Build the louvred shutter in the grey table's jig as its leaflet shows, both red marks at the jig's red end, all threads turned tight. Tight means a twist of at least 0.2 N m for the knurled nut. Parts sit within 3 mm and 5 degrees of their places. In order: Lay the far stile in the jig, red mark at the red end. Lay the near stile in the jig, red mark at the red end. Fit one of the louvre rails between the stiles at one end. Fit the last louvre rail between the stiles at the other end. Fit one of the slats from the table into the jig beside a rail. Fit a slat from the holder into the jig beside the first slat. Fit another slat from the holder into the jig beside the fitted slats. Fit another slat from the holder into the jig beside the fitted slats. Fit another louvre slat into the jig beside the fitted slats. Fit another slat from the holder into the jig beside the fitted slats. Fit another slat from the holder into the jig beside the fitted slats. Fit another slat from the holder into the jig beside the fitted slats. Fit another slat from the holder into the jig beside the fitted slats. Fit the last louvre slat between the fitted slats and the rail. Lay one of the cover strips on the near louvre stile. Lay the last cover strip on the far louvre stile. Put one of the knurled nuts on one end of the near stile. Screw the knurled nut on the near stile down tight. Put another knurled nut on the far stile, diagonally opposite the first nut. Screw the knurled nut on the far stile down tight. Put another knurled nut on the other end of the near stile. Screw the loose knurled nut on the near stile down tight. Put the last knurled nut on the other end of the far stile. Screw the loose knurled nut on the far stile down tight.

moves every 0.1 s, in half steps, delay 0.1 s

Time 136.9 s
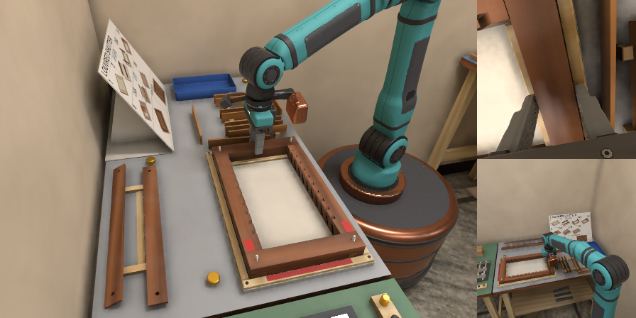C538 R517645444499600500475500597049

R501480504
R497464507500504500500
R483464518500518500500
R465476531500536500500
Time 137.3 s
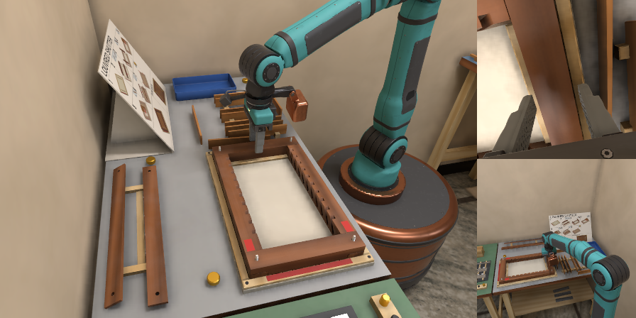C538 R516642444500600500476500597048

R446490546500554500500
R435496554500564500500
R431498559500570500500
R430498561500570500500
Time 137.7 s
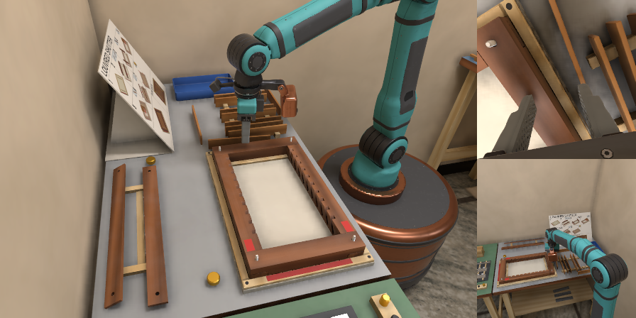C538 R507640451500600500506500600048

R432496560501570502500
R432498560501570502470
R431498559500570500500
R430498561500568500500
